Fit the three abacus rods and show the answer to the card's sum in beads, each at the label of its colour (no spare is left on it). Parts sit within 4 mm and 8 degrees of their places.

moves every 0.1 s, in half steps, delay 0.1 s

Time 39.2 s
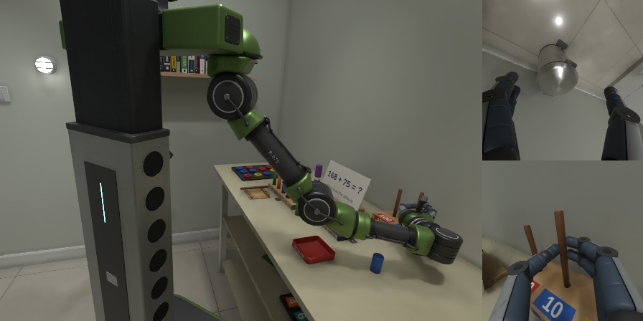C517 R661597455561500579579500439005t500489645i512511645m488511646e558579418 L365660608470595499433479428126t500575645i512426647m488426647e397587539

hold
R498508500
R496514499
R496520499
R496524498
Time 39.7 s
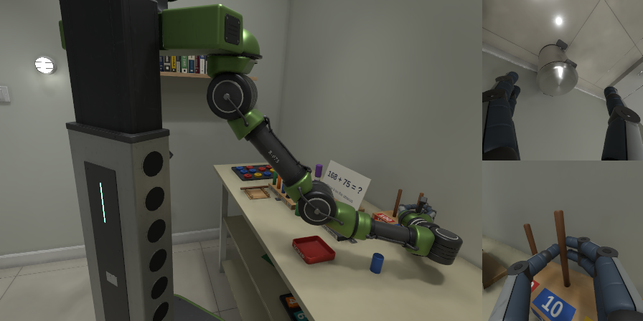C517 R661598455561500579579500439005t500489645i512511645m488511646e559579418 L365660608470596499433479428126t500575645i512426647m488426647e397587539

R498528498
R498532500
R498530500
R498528500
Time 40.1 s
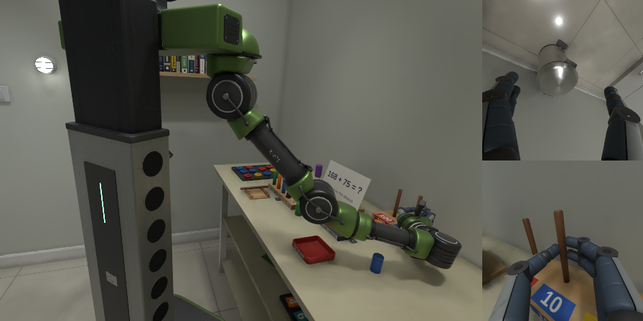C517 R661601455561499579579500439005t500489645i512511645m488511646e560578418 L365661608470596499433479428126t500575645i512426647m488426647e397587539

R498522500
R498518500
hold
hold
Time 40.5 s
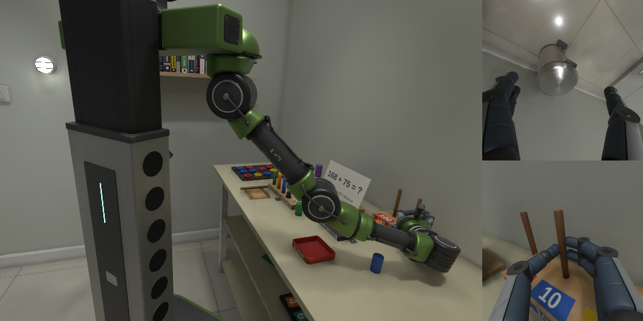C517 R661603455561499579579499439005t500489645i512511645m488511646e561576417 L365661608470596499433479428126t500575645i512426647m488426647e397587539

hold
R498506500
R498500500
R498496500
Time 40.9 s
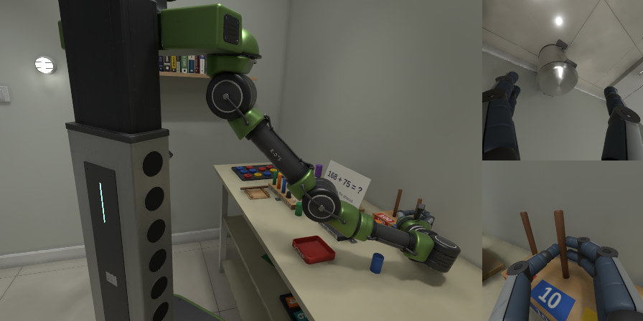C517 R661603455561499579579500439005t500489645i512511645m488511646e561576417 L365661608470596499433479428126t500575645i512426647m488426647e397587539

R498494500
hold
hold
hold
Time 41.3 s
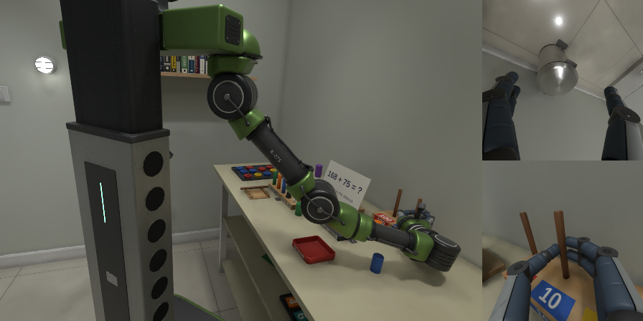C517 R661603455561500579579500439005t500489645i512511645m488511646e560577417 L365660608470595499433479428126t500575645i512426647m488426647e397587539

Rt500521490i500480490m500478489
Rt500507497i500493497m500492497
Rt500499500i500501500m500501500
Rt500498500i500502500m500502500
Rt500497500i500503500m500503500
Rt500497500i500504500m500504500
Rt500492500i500508500m500507500
Ri500506501
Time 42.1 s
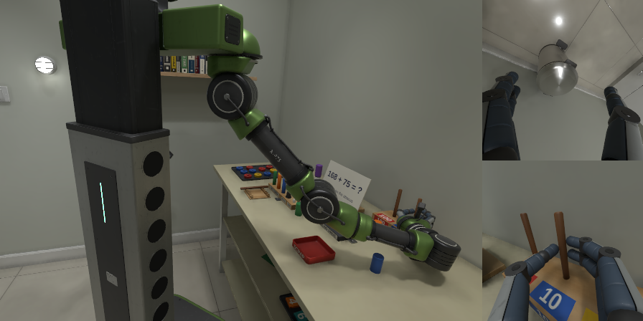C517 R661603456561500579579500439014t500484645i512515646m488515646e560577418 L365660608470595499434479428126t500575645i512426647m488426647e397587539

hold
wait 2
Ri500501500
R496498498
R488494486
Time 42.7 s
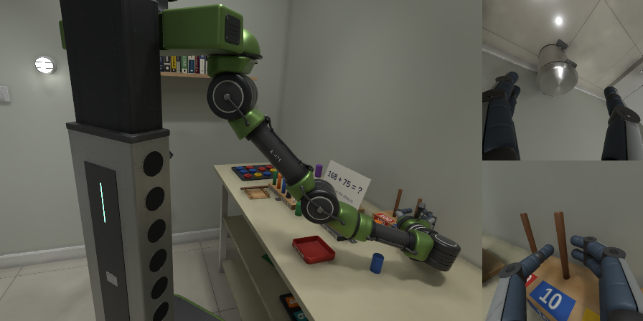C517 R661603455561500579579500439026t500478645i512521646m488521646e560577418 L365660608470595499433479428126t500575645i512426647m488426647e397587539

R477488475
R457472460499500496500
R437454458495500491500
R417438485488498486500
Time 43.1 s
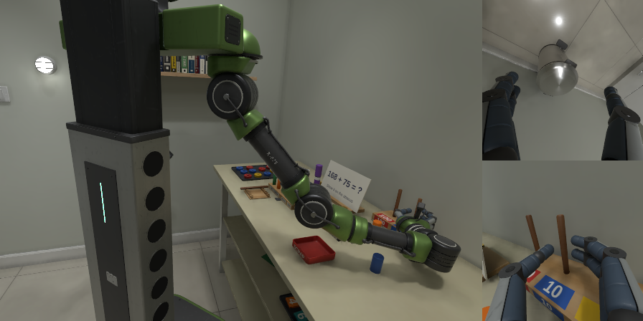C517 R655599450561500579579498439026t500478645i512521646m488521646e553583416 L365660608470595499433479428126t500575645i512426647m488426647e397587539

R405428520480500483500
R394434555473500489500
R386448572468504500500
R383466582466506514500
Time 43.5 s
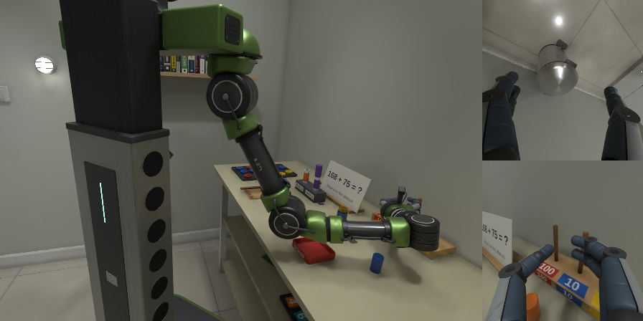C517 R641590455562506579579487440026t500478645i512521646m488521646e540592420 L365660608470595499433479428126t500575645i512426647m488426647e397587539

R383478584465510522500
R383486584468514528500
R383490584472516533500
R381492584475516537500
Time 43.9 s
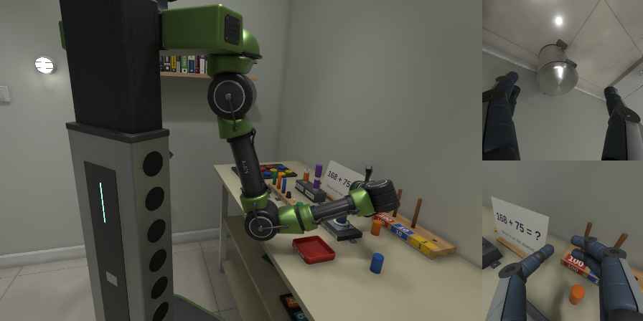C517 R622588469564529571576484437026t500478645i512521646m488521646e522600427 L365660608470595499433479428126t500575645i512426647m488426647e397587539

R383492584477516537500
R383492584481516538500
R383494584483516538500
R384494584485516540500
